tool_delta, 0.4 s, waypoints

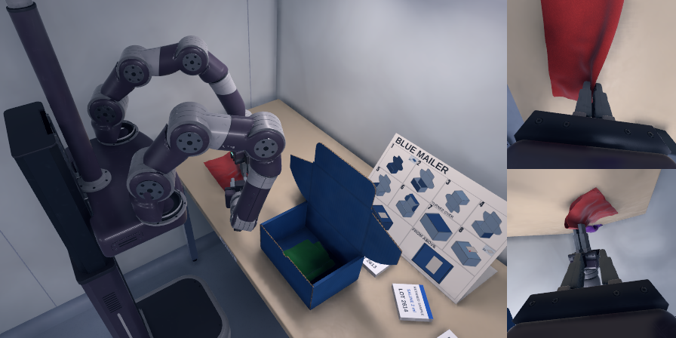R -68 821 877, -10 30 95, -99 0 -10, 30. L -50 895 1009, 0 100 0, 91 0 43, 9. Base. Camera 951, -2 66 75, 100 3 0

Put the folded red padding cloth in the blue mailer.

R500500500500500500500 L518483401501501526496
